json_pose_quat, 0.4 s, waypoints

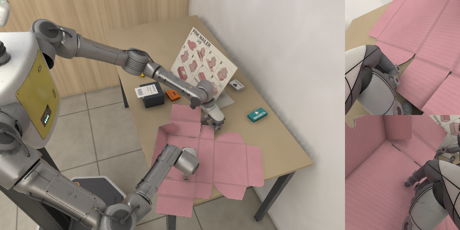R 608 -9 813, 1 1 -100, 20 98 2, 74, tips 9 -11 132, 17 112 134, 7 47 80, -11 43 72. L 758 205 802, -10 7 -99, -76 64 13, 11, tips 15 -20 122, 22 -45 69, 7 -47 80, -11 -43 72. Base. Camera 519 -635 1884, 3 66 -75, 100 -4 0
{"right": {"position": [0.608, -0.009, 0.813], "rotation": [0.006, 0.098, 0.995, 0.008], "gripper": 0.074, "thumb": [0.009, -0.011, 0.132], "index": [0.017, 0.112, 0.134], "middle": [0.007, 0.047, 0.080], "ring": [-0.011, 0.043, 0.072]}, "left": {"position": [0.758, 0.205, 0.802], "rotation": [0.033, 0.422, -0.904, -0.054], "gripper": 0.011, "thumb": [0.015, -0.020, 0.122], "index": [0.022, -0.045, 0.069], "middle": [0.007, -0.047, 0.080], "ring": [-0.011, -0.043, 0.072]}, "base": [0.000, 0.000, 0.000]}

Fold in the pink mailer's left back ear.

{"right": {"position": [0.603, -0.011, 0.794], "rotation": [-0.002, 0.096, 0.995, -0.002], "gripper": 0.059, "thumb": [0.010, -0.006, 0.133], "index": [0.021, 0.097, 0.138]}, "left": {"position": [0.749, 0.164, 0.825], "rotation": [-0.003, 0.281, -0.959, -0.034], "gripper": 0.010, "thumb": [0.015, -0.019, 0.123], "ring": [-0.010, -0.044, 0.072]}, "base": [0.000, 0.000, 0.001]}
